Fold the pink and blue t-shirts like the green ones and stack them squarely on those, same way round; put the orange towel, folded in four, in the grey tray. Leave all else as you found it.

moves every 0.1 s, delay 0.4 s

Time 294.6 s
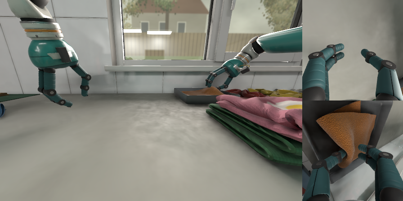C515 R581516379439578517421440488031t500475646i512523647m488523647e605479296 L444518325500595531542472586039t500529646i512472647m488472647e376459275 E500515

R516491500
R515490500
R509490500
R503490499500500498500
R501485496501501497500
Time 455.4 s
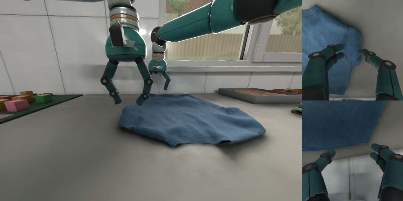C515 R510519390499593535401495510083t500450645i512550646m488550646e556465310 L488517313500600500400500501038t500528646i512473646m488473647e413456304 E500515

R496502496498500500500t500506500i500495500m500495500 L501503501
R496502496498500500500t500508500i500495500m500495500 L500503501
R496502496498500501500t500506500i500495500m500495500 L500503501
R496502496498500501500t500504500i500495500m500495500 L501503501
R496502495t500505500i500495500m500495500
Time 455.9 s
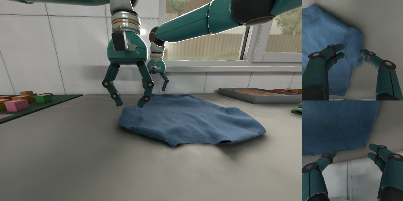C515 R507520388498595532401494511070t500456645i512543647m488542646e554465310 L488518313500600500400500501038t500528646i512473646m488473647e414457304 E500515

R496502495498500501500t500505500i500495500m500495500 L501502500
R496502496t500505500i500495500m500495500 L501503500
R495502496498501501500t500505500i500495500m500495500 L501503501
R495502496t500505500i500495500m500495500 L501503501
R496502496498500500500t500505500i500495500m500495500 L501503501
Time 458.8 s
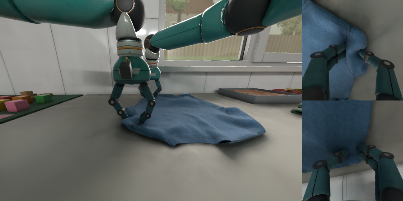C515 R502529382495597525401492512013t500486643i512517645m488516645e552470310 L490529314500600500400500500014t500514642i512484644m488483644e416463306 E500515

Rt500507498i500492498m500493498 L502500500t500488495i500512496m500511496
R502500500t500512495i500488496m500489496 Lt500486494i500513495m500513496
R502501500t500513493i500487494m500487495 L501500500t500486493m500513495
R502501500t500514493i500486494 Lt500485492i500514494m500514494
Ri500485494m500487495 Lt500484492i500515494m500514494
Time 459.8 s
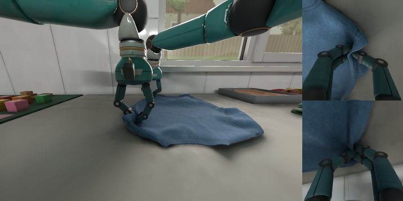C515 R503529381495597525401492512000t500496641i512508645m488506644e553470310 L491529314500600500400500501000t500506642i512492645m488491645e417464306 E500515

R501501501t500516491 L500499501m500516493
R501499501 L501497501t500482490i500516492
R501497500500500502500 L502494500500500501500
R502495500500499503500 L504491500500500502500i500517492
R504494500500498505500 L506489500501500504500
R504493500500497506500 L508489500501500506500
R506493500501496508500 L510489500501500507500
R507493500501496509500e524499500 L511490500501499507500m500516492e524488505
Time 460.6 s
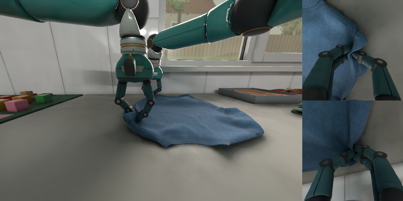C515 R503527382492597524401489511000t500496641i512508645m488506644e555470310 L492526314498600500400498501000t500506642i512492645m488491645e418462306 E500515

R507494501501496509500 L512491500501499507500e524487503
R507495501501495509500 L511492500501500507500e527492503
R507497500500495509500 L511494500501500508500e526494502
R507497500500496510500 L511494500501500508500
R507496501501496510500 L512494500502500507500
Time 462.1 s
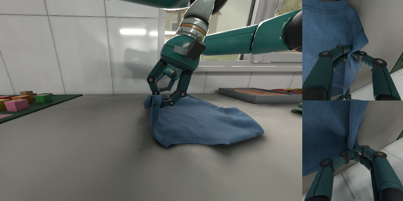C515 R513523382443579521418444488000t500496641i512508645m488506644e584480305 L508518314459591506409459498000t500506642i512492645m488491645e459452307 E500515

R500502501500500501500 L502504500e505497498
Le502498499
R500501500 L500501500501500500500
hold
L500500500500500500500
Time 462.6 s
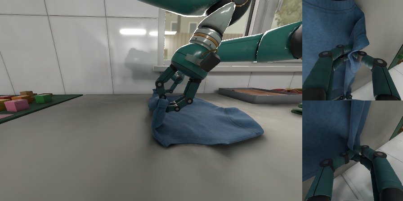C515 R514525382436574519423438485000t500496641i512508645m488506644e586484304 L511521314453588506412453497000t500506642i512492645m488491645e467450305 E500515

hold
hold
R501500500
R502500500500500501500 L501501500500500501500
R503501500 L503502500500500502500
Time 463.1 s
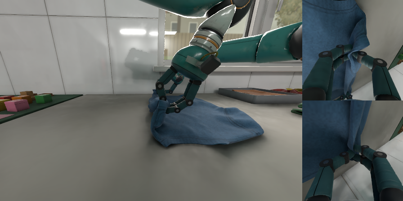C515 R514525382436574519423438485000t500496641i512508645m488506644e586484304 L511522314453588507412453497000t500506642i512492645m488491645e467450305 E500515

R505502500500499502500 L505503500500500503500
R506502500500499503500 L506503500500500504500
R507503500500499503500 L506504500500500504500
R507503500500500503500 L506504500500500503500e512501495
R506502500500500502500 L505503500500500503500e512498494
R504500500500499502500 L504501500e511497495
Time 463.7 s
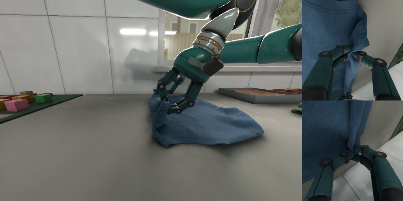C515 R516526382433572518425435484000t500496641i512508645m488506644e587485304 L513523314450586506414450497000t500506642i512492645m488491645e471451303 E500515

R502501500 L502501500500500501500e508496496
hold
R500501500
L500500500
hold
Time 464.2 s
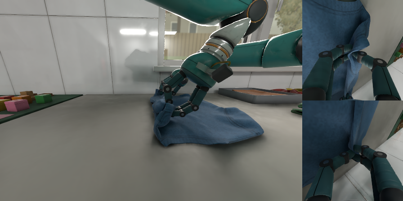C515 R519526382431570517428433483000t500496641i512508645m488506644e588487303 L515524314446584506416446497000t500506642i512492645m488491645e477451301 E500515

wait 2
R503500500500502494500t500514492i500485493m500488494 L504501500500500495500t500484491i500514493m500514493
R505499500500503489500t500504498i500494497m500496498 L508501500500500490500t500494497i500506497m500506497
R503498500500503486500t500492503i500504501m500506502 L506499500500500488500t500507502i500495501m500495501
R500498500500504484500t500488504i500507502m500509503 L504499499500501487500t500510503i500492502m500493502
R500498501500504484500t500483504i500511501m500513502 L503499500500501486500t500515503i500487502m500489502
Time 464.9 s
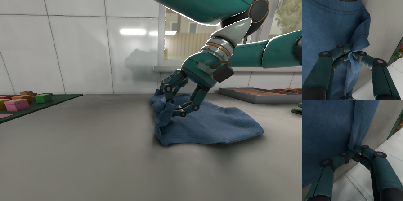C515 R519527382433572518426435484000t500496641i512508645m488506644e588486303 L516524314448585506415448497000t500507642i512492645m488491645e476450301 E500515

R502498502500504484500t500491502i500506501m500507501e488480506 L504499500500501486500t500508502i500492501m500494501
R503498504500503486500t500493500i500506500m500506500 L505499500500501487500t500507500i500493500m500493500
R504498505500503488500t500497500i500504500 L506499500500501488500t500503500m500497500
R506500506500503490500t500497500i500504500m500504500 L507500500500501489500t500505500i500495500m500495500
R506499506500502491500 L508500500500501491500i500497500
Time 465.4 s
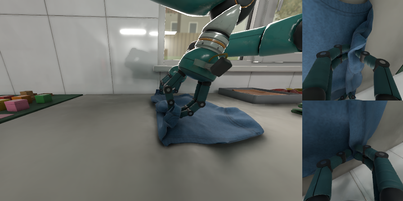C515 R521526382457588522410458490019t500481646i512517647m488517647e585477306 L519524314470595507404470498021t500520646i512482647m488482647e465448305 E500515

R507499506500501492500 L508499500500500493500t500502500e493499501
R507500506500501494500 L507500499499500494500e497497500
R508501504500501496500 L507500500500500496500e498499500
R508501503500501498500 L507501500500500498500
R508500503 L508501500
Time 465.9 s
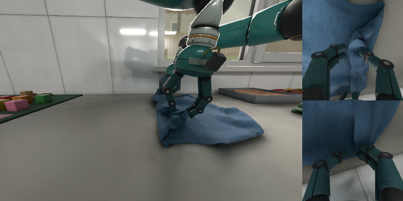C515 R525525385475594524403476494027t500478646i512521647m488521647e578472308 L524524314489599507401489500031t500525646i512477647m488477647e458448306 E500515

R508500502 L508500500
R508498501 L508497500
R507495500 L507493500500500499500
R506490498500500499500 L505489500
R504486497500500497500 L503485500500501498500
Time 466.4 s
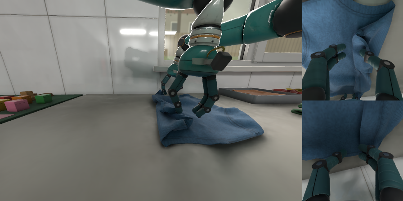C515 R529526387479595524402480495027t500478646i512521647m488522647e577471308 L528524314492599507400492500031t500525646i512476647m488476647e459449306 E500515

R504480494500501496500 L502480500500501497500
R504477491500501496500 L499478500
R504476489500501496500 L497477500500500498500
R504477487500501496500e509482496 L496478500500500498500
R503482488500501496500 L496481500500500497500
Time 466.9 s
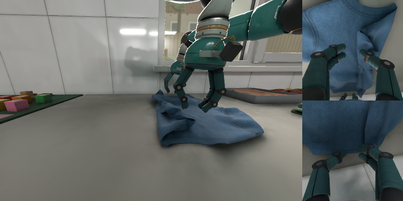C515 R532519386482596524402483496027t500478646i512521647m488522647e580468307 L530517314496600507400495500031t500525646i512476647m488476647e459446306 E500515

R502487491 L497487499
R501495494499500499500 L498493500500500499500
R501497498
hold
hold
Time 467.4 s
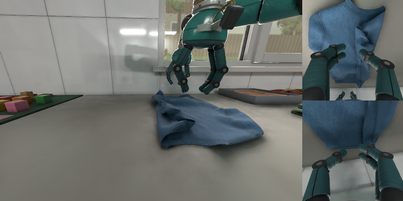C515 R534510380489596524401489498027t500478646i512521647m488522647e584461306 L529507313500600507400500501031t500525646i512476647m488476647e454442305 E500515

L499501500
B500499500
L498500500 B500498500
L497500500 B500497500
L496500500 B500496500
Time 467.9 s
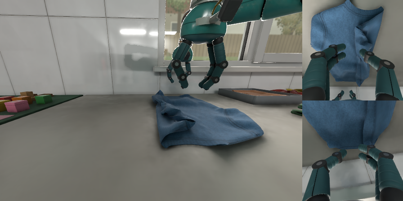C515 R535509379489597524401490498027t500478646i512521647m488522647e585461306 L528507314500600507400500501031t500525646i512476647m488476647e454441305 E500515

L494500500 B500495500
L493500500 B500493500
L493500500 B500492500
L492500500e492496499 B500491500
L490500500 B500490500
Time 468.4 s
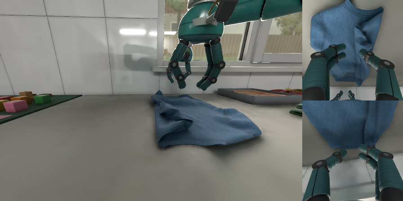C515 R535509379489597524401490498027t500478646i512521647m488522647e584461306 L526507314500600507400500501031t500525646i512476647m488476647e452441305 E500515

L489499501 B500489500
L488500501 B500488500
L487501500 B499488500
L486500500 B499487499
L486499500 B500486499
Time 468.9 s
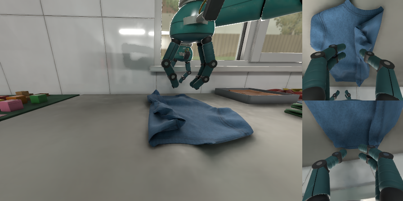C515 R534508379489596524401489498027t500478646i512521647m488522647e584461306 L521506314500600507400500501031t500525646i512476647m488476647e446439305 E500515

L485500500 B500485500
L485501501 B500484500
L484500500 B500484500
L484499499 B500484500
L483500500e484497497 B500483500
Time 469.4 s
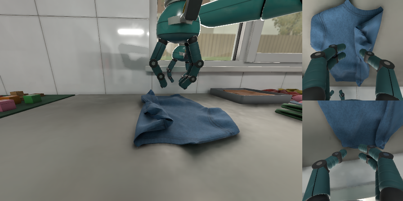C515 R535508379489597524401489498027t500478646i512521647m488522647e584461306 L513506314500600507400500501031t500525646i512476647m488476647e438440305 E500515

L483501500e484498497 B500483500
L483500500e484499497 B499483500
L483500500e484498496 B499483500
L483500500e484499496 B500483499
L483500501 B500483499
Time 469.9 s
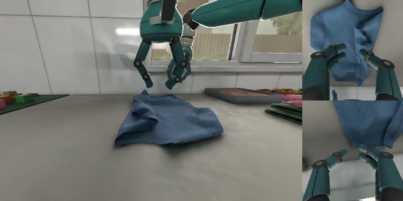C515 R535508379489596524401489498027t500478646i512521647m488522647e585461306 L505506314500600507400500501031t500525646i512476647m488476647e431439304 E500515

R500500501 L483500501 B500483500
L484500500 B500484500
L484500500 B500485500
L484500500 B500485500
L485500500 B500485500
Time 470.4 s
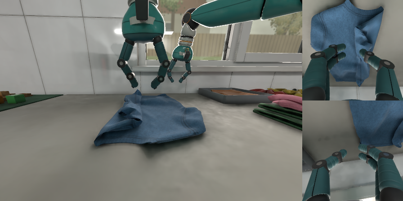C515 R535508379489597524401489498027t500478646i512521647m488522647e584461306 L496506314500600507400500501031t500525646i512476647m488476647e421439302 E500515

L486500500 B499485500
L486500500 B499486500
L487500500 B500488500
L488500500 B500489500
L489500501 B500489500
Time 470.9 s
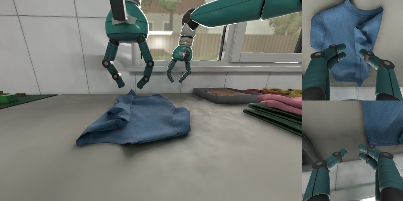C515 R534508379489597524401489498027t500478646i512521647m488522647e584461306 L487506314500600507400500501031t500525646i512476647m488476647e413440299 E500515

L491500500 B500490500
L492500500 B500491499
L492500500 B500492499
L493500500e495497496 B500493500
L495500500 B500495500
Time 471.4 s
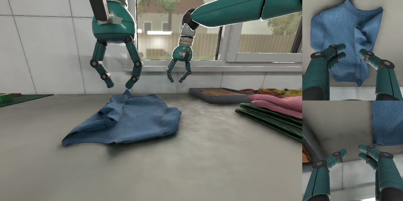C515 R534508379489596524401489498027t500478646i512521647m488522647e584461306 L481506314500600507400500501031t500525646i512476647m488476647e407440297 E500515

L496500500 B500496500
L496500500 B500497500
hold
hold
hold
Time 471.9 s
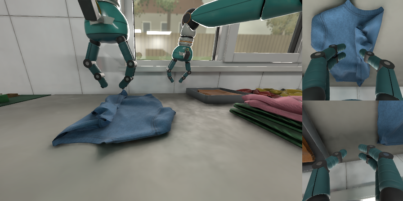C515 R534508379489596524401489498027t500478646i512521647m488522647e584461306 L478506314500600507400500501031t500525646i512476647m488476647e405440295 E500515

R499500496 L500500504
R499500490499501500500t500499500i500501500 L501500510501499500500
R498500480498502499500 L503501519501499499500
R496500471497502499500t500498500i500501500m500501500 L504502526502499499500
R495500464496503499500t500499500i500501500 L504502533502498499500
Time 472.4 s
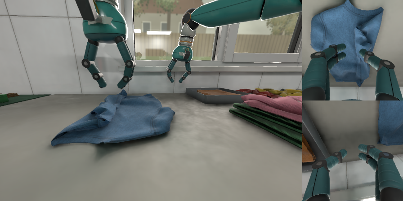C515 R534508378489597524401490498027t500478646i512521647m488522647e585461306 L478506316500600507400500500031t500525646i512476647m488476647e405440295 E500515

R495500460496503499500t500499500i500502500m500502500 L504501538502497499500t500499500i500501500m500501500
R495500459496503499500i500501500e514494493 L505501540503497498500e512503507
R494500458495504499500t500499500i500502500 L505502540504497498500
R493500458495504499500t500499500i500501500m500501500 L507502539504498499500
R491501459495503499500t500498500i500501500m500501500 L508504538503498499500
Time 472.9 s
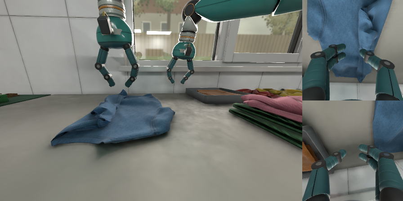C515 R532508363492598520400491503030t500476646i512523647m488523647e592460303 L479506330501600510400502497031t500525646i512476647m488476647e409443298 E500515

R488503461495503498500 L511506538503497498500
R484505462495504498500i500501500m500501500 L515508538504496498500
R481506464495504499500m500501500e490498505 L518510537504496499500e530509511
R479507467495504499500t500499500i500501500m500501500e487498506 L521512535504496499500e533509510
R477508468495503498500i500501500m500501500 L522512534504496498500e535512510
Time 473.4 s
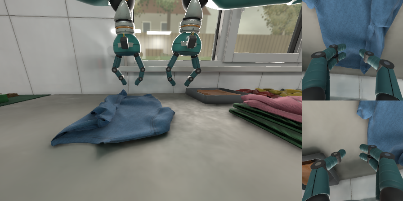C515 R527509340495599513401494510033t500474646i512524647m488524647e597458300 L484508352504599515400505492030t500524646i512477647m488477647e418447303 E500515

R476508468495503498500i500501500m500501500 L522513533504496498500e535514508
R478508471495503499500 L520512530503496499500e536514505
R482506476496503499500 L518509526503497499500
R488505483497502499500 L513507518503498499500
R492503489498501500500 L508504511
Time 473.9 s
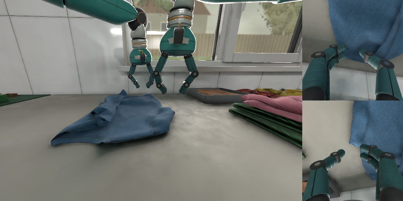C515 R516513322499600504402498517036t500473646i512526647m488526647e589458304 L495514371505598521401508485029t500524646i512477647m488477647e436453309 E500515

R496501495 L503502505501499500500
hold
R500500500 L500500500
hold
hold
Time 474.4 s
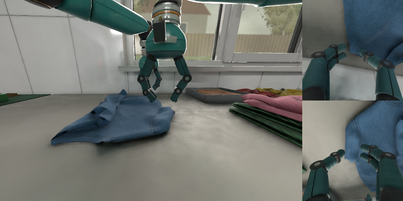C515 R509515313500600500402500521036t500473646i512526647m488526647e583459306 L501518379505597524402510482029t500524646i512477647m488477647e448458310 E500515

R500502501500501500500 L500501499
R500504501 L500503498500499499500
R500508501500501500500 L499506496
R499511502500502500500 L499508494499498499500
R498514503500503500500 L498511493499497499500
R498516504500503500500 L498513492499497500500
R499517503500502500500 L498513494499498500500
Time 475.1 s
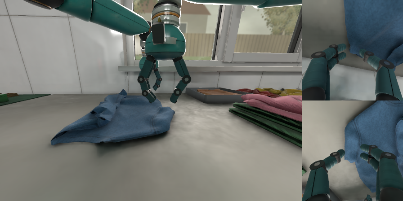C515 R509516314500600500402500522036t500473646i512526647m488526647e583460306 L501519378506597524402510480029t500524646i512477647m488477647e446458310 E500515

R500516501 L499512497
R500515500 L500512498
R500513500 L500510499
R500509500 L500507500
R500505500 L500505500
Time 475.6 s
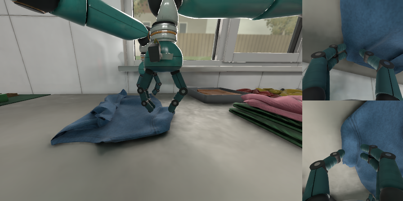C515 R509524315500600500403500526036t500473646i512526647m488526647e583465307 L500525375505597523403511476029t500524646i512477647m488477647e443460310 E500515

R500503500
hold
hold
hold
L501503500t500501501
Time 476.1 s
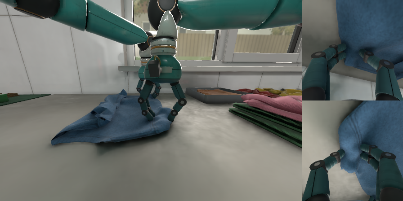C515 R509529315500600500403500526036t500473646i512526647m488525646e583467307 L500528375505597523403511476029t500523645i512477647m488477647e443462310 E500515

Rt500503500i500497500m500498501
R500502501t500507498i500495498m500496499 L500502500t500496499i500504499m500505499
R499502501t500514496i500490497m500491498e498497500 L499502500t500489496i500509497m500509497
R498502501t500521492i500484495m500484495 Lt500482493i500515495m500515495
Rt500521491i500482495m500482495 L499502500t500479491i500517494m500517494
R498501500t500516493i500485495m500485495 L498502499t500484493i500514495m500514495
R498499500t500510496i500489497m500489497 L498499500t500491497i500509498m500509498
R497499501t500510497 L498499500t500495499i500508499m500504500
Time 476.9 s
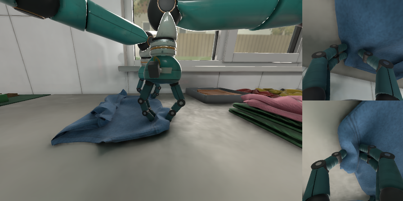C515 R508530315500600500403500526019t500483643i512519645m488519645e582467307 L499529375505597523403511476016t500516643i512483645m488483645e443462310 E500515

R498500501t500511496i500489497m500490497 Lt500493498i500510498m500504500
R498500500t500513494i500488495m500488496 L498500499t500488495i500513495m500508497
R498500500t500514493i500486494m500487495 L497500499t500486493i500514494m500509496
Rt500515492i500486494m500486494 Li500515493m500509496
R499501500 Lt500486492i500516493
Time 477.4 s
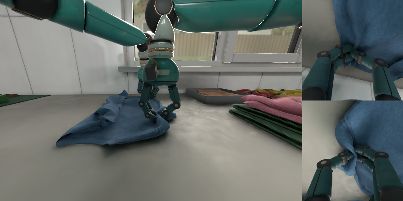C515 R507530316500600500403500526000t500494640i512509643m488509643e581468307 L499529375505597523403511476000t500504640i512492644m488497642e442462310 E500515

Ri500486494 Lm500509496
hold
Rm500486494 Lt500485492i500516493
Rt500516492i500485493
hold
